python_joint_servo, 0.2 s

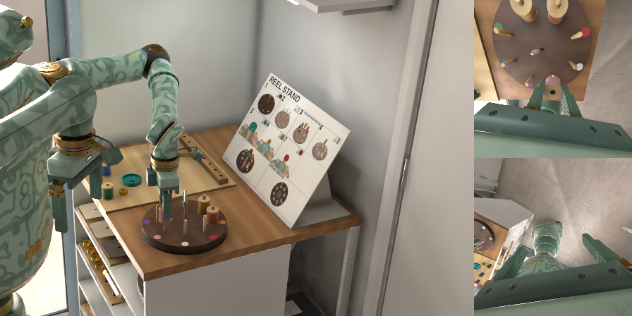R joints 130 42 -93 114 -101 121 -149, 375 -168 366, 0 0 -100, 0 -100 0, 110. L joints 96 69 -107 133 105 -92 127, 341 284 94, 1 0 -100, 57 -82 0, 31. Torso joints 353. Base. Camera 980 -1145 1086, -27 84 -47, 94 33 5
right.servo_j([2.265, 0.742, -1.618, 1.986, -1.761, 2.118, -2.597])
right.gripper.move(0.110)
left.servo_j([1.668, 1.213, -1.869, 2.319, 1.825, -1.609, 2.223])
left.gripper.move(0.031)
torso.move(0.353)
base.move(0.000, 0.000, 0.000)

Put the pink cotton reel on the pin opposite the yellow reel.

left.servo_j([1.602, 1.197, -1.882, 2.293, 1.735, -1.552, 2.209])
left.gripper.move(0.000)
